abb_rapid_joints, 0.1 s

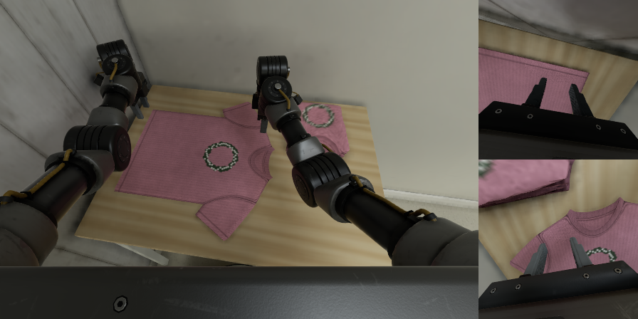R joints 43 -11 -20 63 19 -109 102, 631 -85 87, 0 0 -100, -99 14 0, 45. L joints 54 5 -1 44 23 -99 56, 694 342 87, 0 0 -100, 99 -15 0, 45. Torso joints 794. Base. Head 0 58. Camera 119 0 676, 53 0 -85, 0 -100 0
T_ROB_R: MoveAbsJ [43.4,-10.8,-19.9,63.3,19.4,-108.6,101.5], vmax, fine, tool0;
T_ROB_R: g_MoveTo 45.3;
T_ROB_L: MoveAbsJ [53.7,5.1,-0.8,44.4,22.6,-99.0,55.6], vmax, fine, tool0;
T_ROB_L: g_MoveTo 45.2;
Set_torso [794.2];
Set_base [0.0,0.0,0.0];
Set_head [0.0,58.0];

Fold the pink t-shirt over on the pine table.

T_ROB_R: MoveAbsJ [43.6,-10.8,-19.8,63.8,19.0,-109.2,101.9], vmax, fine, tool0;
T_ROB_L: MoveAbsJ [53.7,5.2,-1.1,45.2,22.6,-99.8,55.7], vmax, fine, tool0;
Set_torso [768.4];
Set_base [0.2,0.0,0.0];
